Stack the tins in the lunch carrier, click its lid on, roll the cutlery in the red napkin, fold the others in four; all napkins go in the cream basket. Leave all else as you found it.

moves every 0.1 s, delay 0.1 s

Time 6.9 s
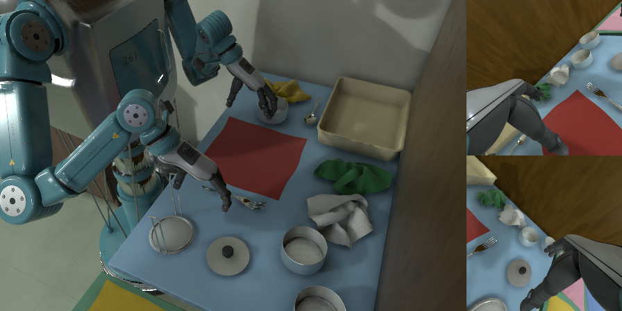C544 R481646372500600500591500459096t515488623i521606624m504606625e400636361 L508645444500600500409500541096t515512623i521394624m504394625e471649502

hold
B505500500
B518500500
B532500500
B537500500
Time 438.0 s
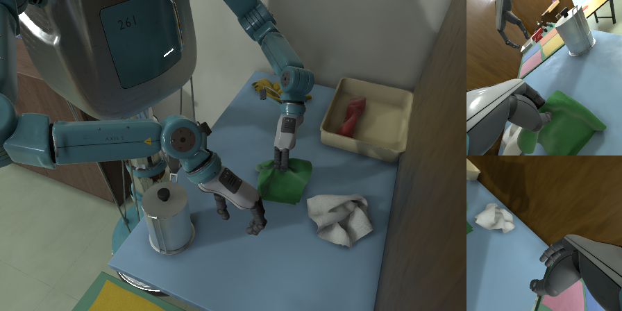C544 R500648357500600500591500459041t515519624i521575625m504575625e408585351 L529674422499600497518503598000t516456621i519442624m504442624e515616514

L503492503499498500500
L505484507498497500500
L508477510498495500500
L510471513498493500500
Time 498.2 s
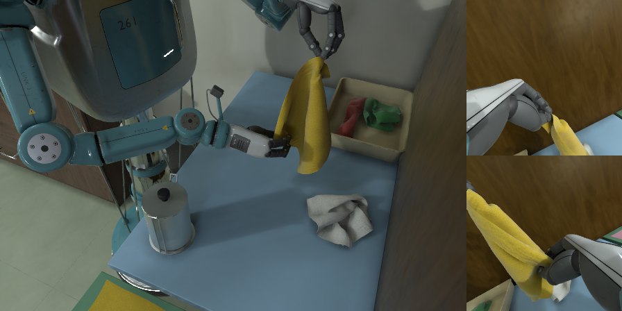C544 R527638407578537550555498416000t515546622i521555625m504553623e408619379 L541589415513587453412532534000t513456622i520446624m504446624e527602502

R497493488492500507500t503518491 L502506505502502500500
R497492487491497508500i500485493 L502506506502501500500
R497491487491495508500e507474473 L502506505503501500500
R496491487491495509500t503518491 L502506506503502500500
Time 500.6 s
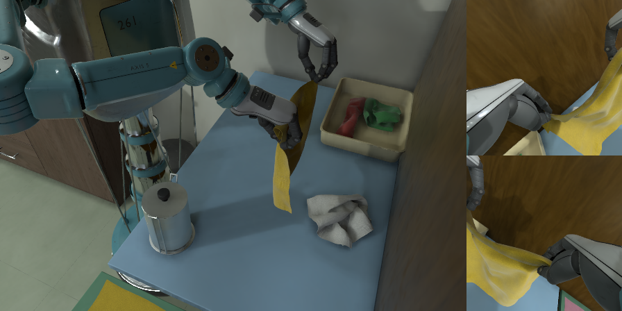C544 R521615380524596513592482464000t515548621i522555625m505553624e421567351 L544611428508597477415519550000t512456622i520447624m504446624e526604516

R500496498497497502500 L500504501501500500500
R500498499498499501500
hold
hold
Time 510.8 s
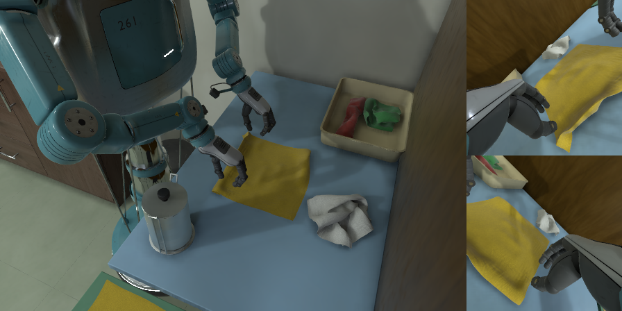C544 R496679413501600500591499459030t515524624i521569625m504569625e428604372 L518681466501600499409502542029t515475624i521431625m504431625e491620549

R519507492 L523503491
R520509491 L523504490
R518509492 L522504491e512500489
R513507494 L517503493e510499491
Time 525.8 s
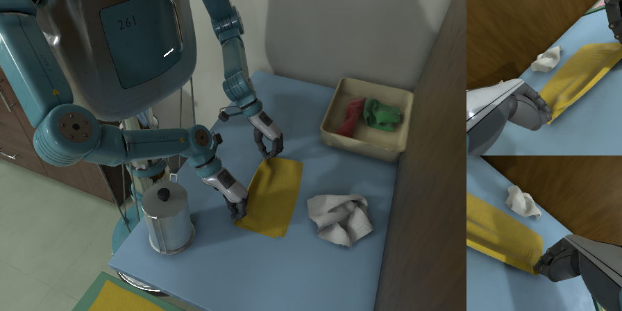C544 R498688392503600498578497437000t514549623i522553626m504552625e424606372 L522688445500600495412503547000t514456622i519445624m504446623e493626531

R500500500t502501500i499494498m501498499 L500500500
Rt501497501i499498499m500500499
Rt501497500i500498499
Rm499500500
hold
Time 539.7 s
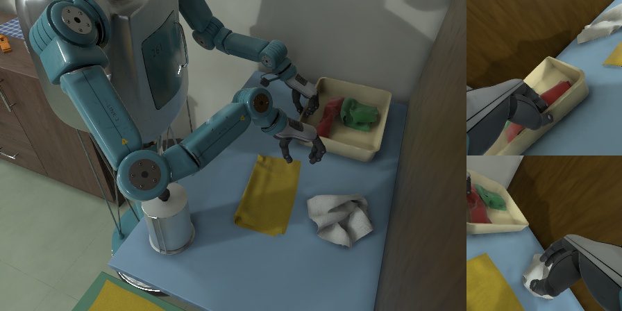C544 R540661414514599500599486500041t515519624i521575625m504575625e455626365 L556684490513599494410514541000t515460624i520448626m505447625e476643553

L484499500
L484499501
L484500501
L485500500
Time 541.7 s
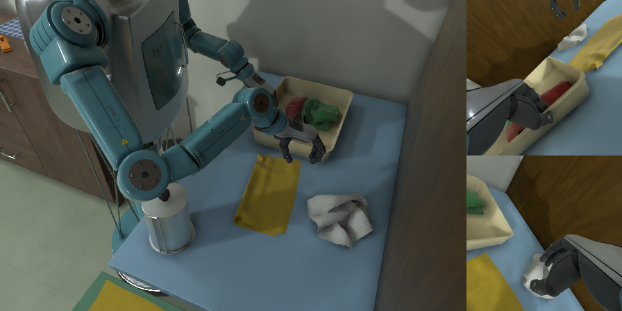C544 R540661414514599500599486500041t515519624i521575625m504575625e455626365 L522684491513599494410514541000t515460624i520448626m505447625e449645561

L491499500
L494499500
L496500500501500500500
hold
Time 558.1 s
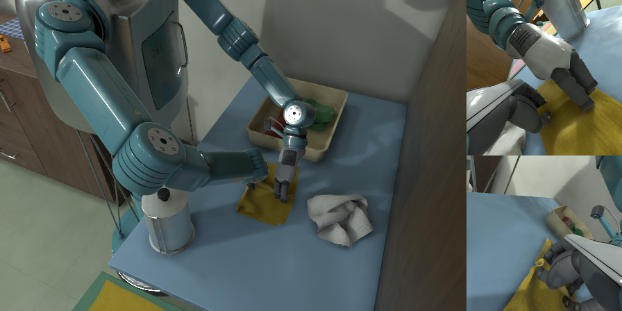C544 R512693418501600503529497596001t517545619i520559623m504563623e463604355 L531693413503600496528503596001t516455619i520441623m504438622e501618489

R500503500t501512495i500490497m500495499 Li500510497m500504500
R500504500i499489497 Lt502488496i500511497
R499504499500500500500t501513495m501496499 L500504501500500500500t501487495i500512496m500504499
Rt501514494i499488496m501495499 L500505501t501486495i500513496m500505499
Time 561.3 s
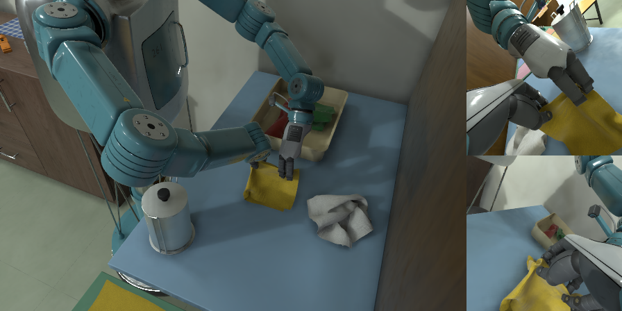C544 R514672421503600507534492594000t517545621i521560625m504557624e462592350 L533672415504600498529501596000t517455622i522441625m503442625e514609503

R505474507502503499500e502484498 L505473505
R506475509502503500500e504484500 L506475508501501500500
R508478512502503500500e507486503 L508478512501501500500
R511480516502503499500 L511481516
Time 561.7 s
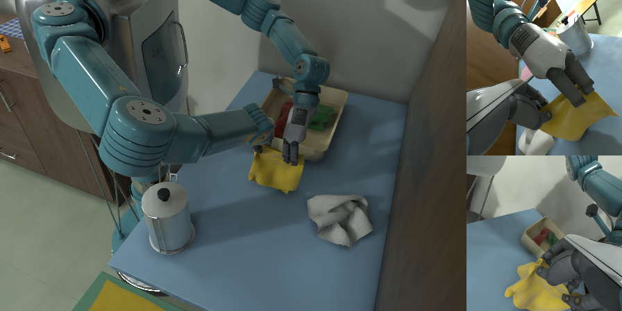C544 R516662425504599510538490592000t517545621i521560625m504557624e463587350 L536662418505600499530500595000t517455622i522441625m503442625e517605506

R512483520502502499500 L512483518
R514484523503503498500 L514484520
R515485524503503498500 L514485522500501500500
R514485524503503499500 L514485523
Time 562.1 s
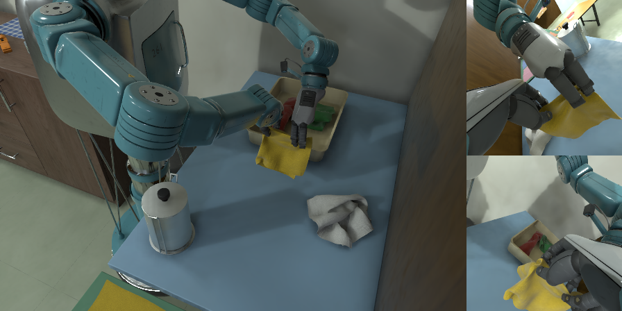C544 R522655433506599513541486590000t517545621i521560625m504557624e468583353 L541655426505600499530499595000t517455622i522441625m503442625e520601513

R514485523503503499500e516490515 L514485523
R514486523503503498500 L514486522
R514488524503503498500 L515488523
R514490526503503498500 L515490525
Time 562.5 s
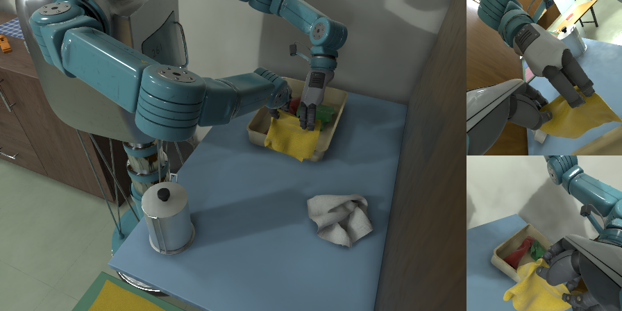C544 R528648444509598517545481587000t517545621i521560625m504557624e475579359 L547648436505600499531500595000t517455622i522441625m503442625e522599521

R515493527503503498500 L515493527500501500500
R514497529503502499500 L514497529
R514499530503502499500e516501524 L514500530
R514500530503503498500 L515500531
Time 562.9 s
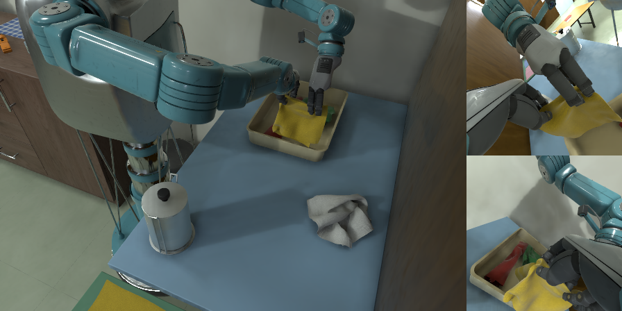C544 R534646456511597521548477585000t517545621i521560625m504557624e481578368 L553646448505600499532500595000t517455622i522441625m503442625e522598528

R515500530503503497500 L515500531
R514500530503503498500 L514500530
R514500530503502498500 L515501530
R514500530503502498500 L515501531
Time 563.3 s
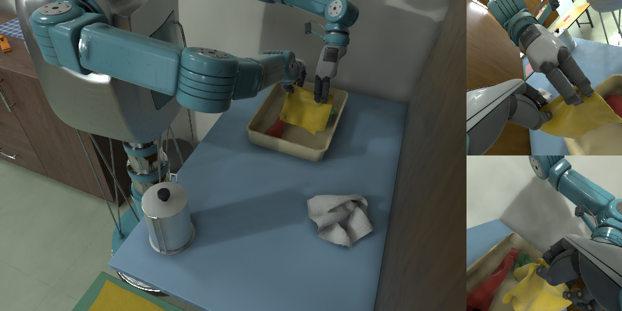C544 R540646469514596524550472582000t517545621i521560625m504557624e487581378 L559646461505600499532500595000t517455622i522441625m503442625e522598536

R515501530503503498500 L514500530e500495513
R514501529502503498500 L514501529501500500500
R513503526502502498500 L513502527
R511505524502502498500 L511504524501500500500
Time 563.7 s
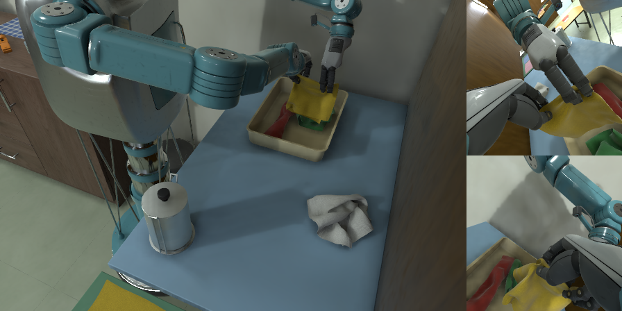C544 R546646482518595527552468579000t517545621i521560625m504557624e491587389 L566646474505600499532499595000t517455622i522441625m503442625e521597542

R510507521502502498500 L510507521
R508509518502502499500 L508509518502500500500
R507510515502502499500 L507510515
R506509513 L507509513502499499500
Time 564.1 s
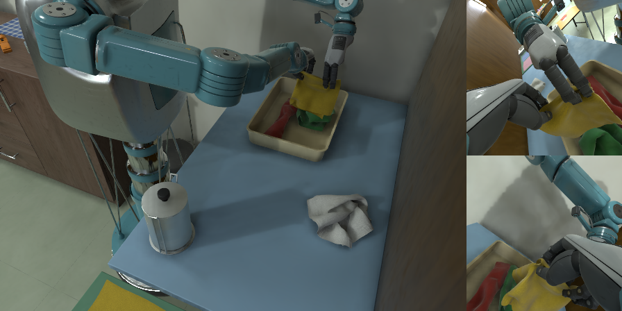C544 R551650492520593529554464576000t517545621i521560625m504557624e492594400 L570650484505600501532498595000t517455622i522441625m503442625e520597544

R505507510501501499500e497516511 L505507510
R503505507501501499500e496517506 L503505507
R502503503 L502503503
L501501501
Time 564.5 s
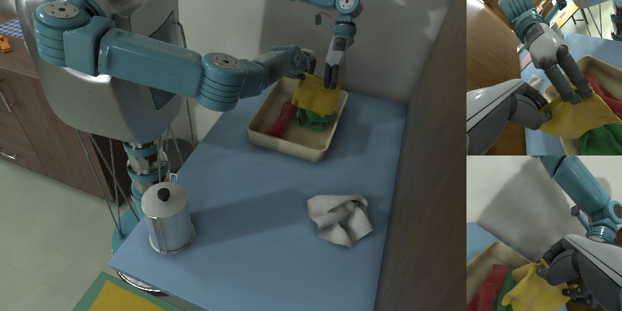C544 R552652495521593530555463575000t517545621i521560625m504557624e491598403 L571652487506600502531496595000t517455622i522441625m503442625e520598545

hold
hold
hold
hold
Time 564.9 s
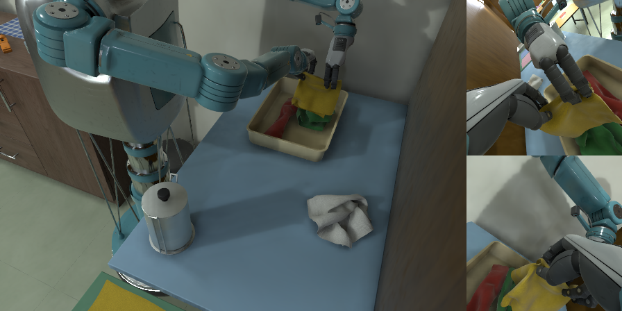C544 R552652495522593530555463575000t517545621i521560625m504557624e491599403 L571652487506600502531496595000t517455622i522441625m503442625e520598545

hold
hold
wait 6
R501502502 L501501501
R502503504e498508505 L501503503
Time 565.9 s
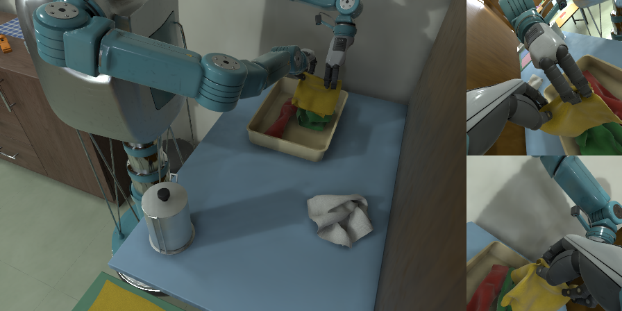C544 R552652495522593530555463575000t517545621i521560625m504557624e491599404 L571652487506600502531496595000t517455622i522441625m503442625e520598545

R503506506 L502506506
R504508508500501499500 L504508509
R505509510e497511516 L505509510
R505510511e497510517 L505510510
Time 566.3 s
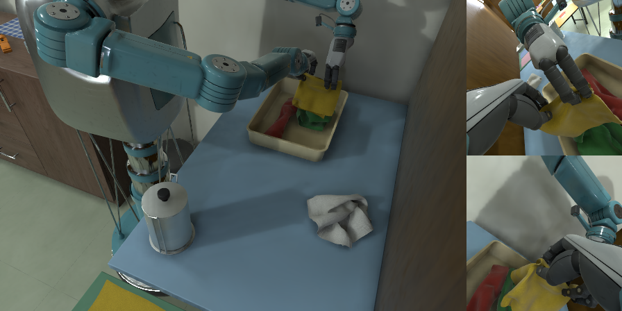C544 R554655498523593530555462575000t517545621i521560625m504557624e490603409 L573655490506600502531496595000t517455622i522441625m503442625e520599545

R504510508e498506515 L504509508500501499500
R503509505 L502509504
R500508499 L500507498
R497508493 L497507493501500500500
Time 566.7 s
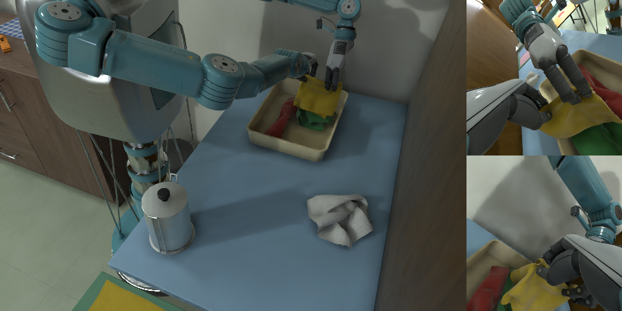C544 R555658501523593530555462575000t517545621i521560625m504557624e489605413 L574658493506600502532496595000t517455622i522441625m503442625e520600544

R496507490 L496507490
R495506489 L495507489501500500500
R495506490 L495506489
R495506489 L495506489501500499500
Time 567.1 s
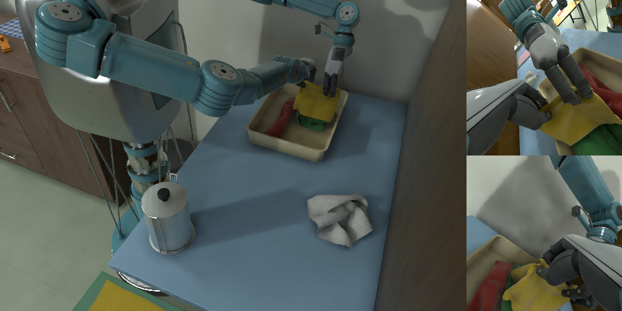C544 R554662497523593530555462575000t517545621i521560625m504557624e488607409 L573662489506600503532495595000t517455622i522441625m503442625e519602542

R495506489 L495506489
R495507489 L495506488501500500500
R495507489 L495507489
R495507489 L495508489501499500500
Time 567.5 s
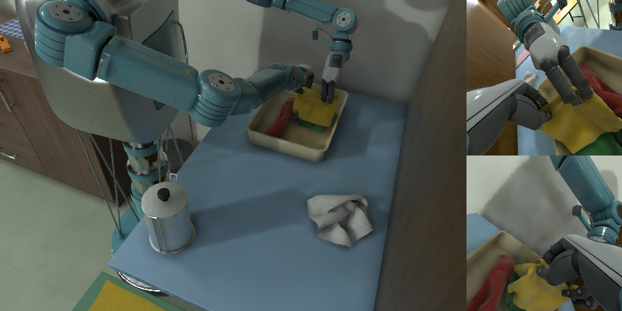C544 R552664493523593530555462575000t517545621i521560625m504557624e487609404 L570664484507600504532494595000t517455622i522441625m503442625e519603541

R495508489 L495508489
R495509490500500501500 L495508489501500499500e501501495
R495510490499499501500 L496510490e501501495
R496511490 L496510490
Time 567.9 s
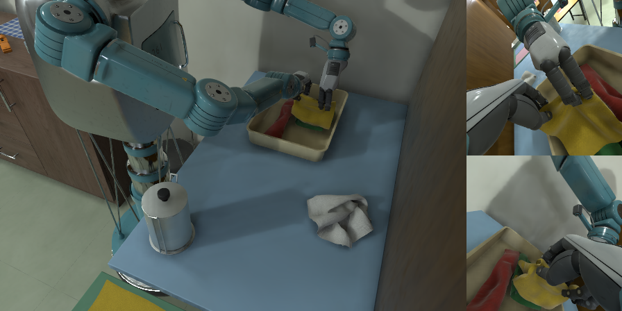C544 R549668487522593530555463575000t517545621i521560625m504557624e485612399 L568668479508600506531492595000t517455622i522441625m503442625e519604538

R496511489499499501500 L495511490501500500500
R495511490 L495511489
R495511490 L495511489
R495512490499499500500 L496512490501500499500
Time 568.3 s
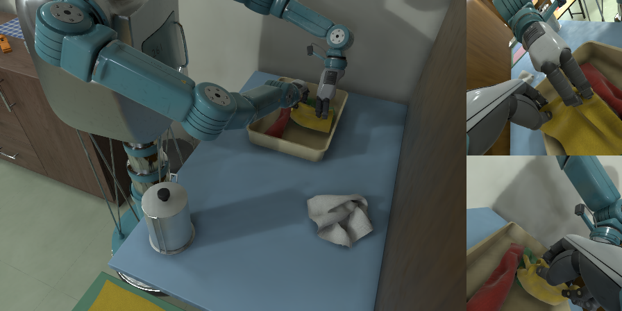C544 R547673483521593529554464576000t517545621i521560625m504557624e484613396 L566673475508599507531491595000t517455622i522441625m503442625e519607534

R496511490 L496512490
R496510490499499501500 L495511490
R495511490 L495510490501500500500
R496510490 L496510490
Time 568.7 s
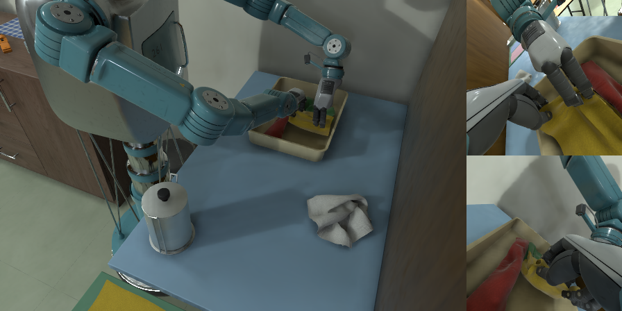C544 R545678479520594528553466577000t517545621i521560625m504557624e484612393 L564678470508599508531490594000t517455622i522441625m503442625e518609531

R495511491 L496510490501500500500
R496509492 L496510491501500499500
R496509491 L496510492
R496510491 L496510491501500499500
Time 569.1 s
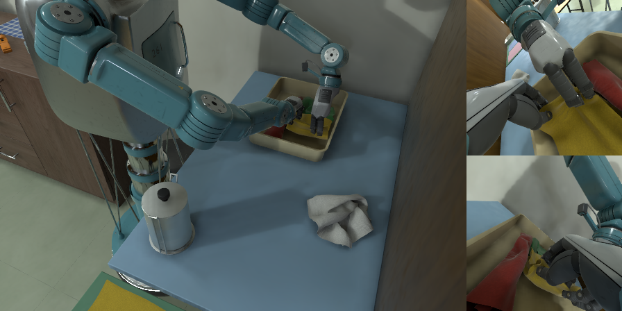C544 R544681475520594528554466577000t517545621i521560625m504557624e483613392 L563682467509599510531488594000t517455622i522441625m503442625e518610528

R496510492 L496509491502500500500
R497509492 L496508491
R497508493 L497508493
R498506494 L498507495
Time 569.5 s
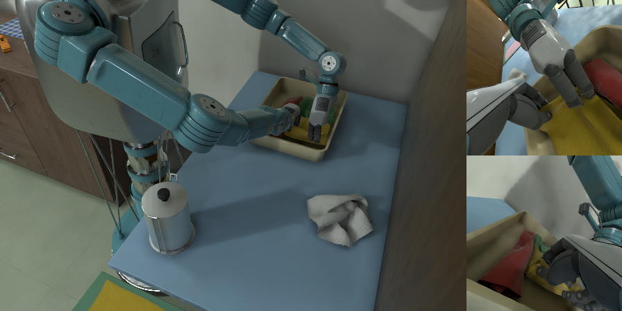C544 R542686471520594528553466577000t517545621i521560625m504557624e482614390 L561685463509599512531486594000t517455622i522441625m503442625e517612523

R498506495 L498506496
R499505496 L498505496
R499504498 L499503497
R499502499 L500502499
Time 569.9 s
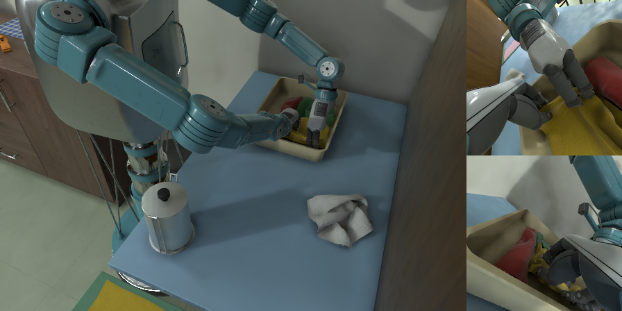C544 R541688469520594528553466577000t517545621i521560625m504557624e482614389 L560688461509599511531486594000t517455622i522441625m503442625e516613520

hold
hold
hold
L500500499t501483492i498517493m501506497
R500500500499499500500t501518491 Lt501484493i498516494
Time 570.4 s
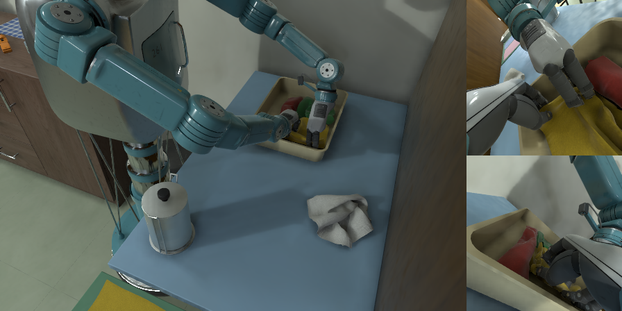C544 R541689469520594528553466577000t517545621i521560625m504557624e482614389 L560689461509599511531486594000t517455622i522441625m503442625e516613520

R500500499499499501500t500512495i499486495m501496498 Lt500490496i498513495m501504498
Rt499498500i499495498m501501500 L500500499499499500500t499502500i499505498m500500499
R500501499499500501500t498488503i500501500m500504501 Lt499512503i500499500m500497501
R499501499t498487503 L499500499499500500500t499512503
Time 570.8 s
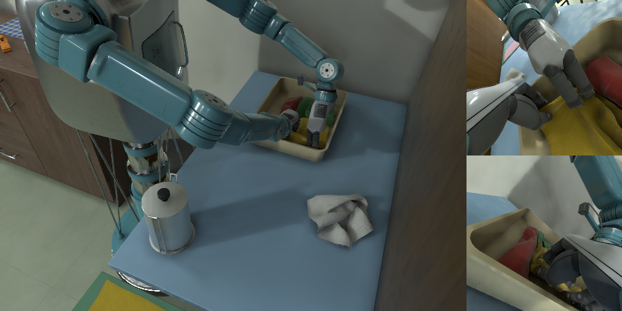C544 R541689469519594527553467578000t517544622i521559625m504558624e483611390 L560689460509599511530487594000t516457622i521441625m504442625e516613520

R500500499499500501500t498484502i500506501m500506501 L499500499498500500500t499516502i500493501m500494501
R499500499499499501500t500493501i500503501m500503501 L500500499498500500500t499506500i500497500m500498500
R499498498498499501500t500496500i500503500m500503500 L500498498497500501500t500504500i500496500m500496500
R499497496498500502500 L499496498496500502500
